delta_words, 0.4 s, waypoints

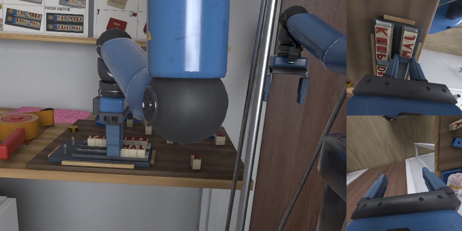R 335 151 853, 0 100 0, -100 0 6, 94. L -119 246 623, 0 100 1, 0 1 -100, 32. Base. Camera 288, 1 25 97, 100 -6 0

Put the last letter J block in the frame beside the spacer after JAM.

R right 0 L right 1 up 4 tipaway 0 open 6 B500500500
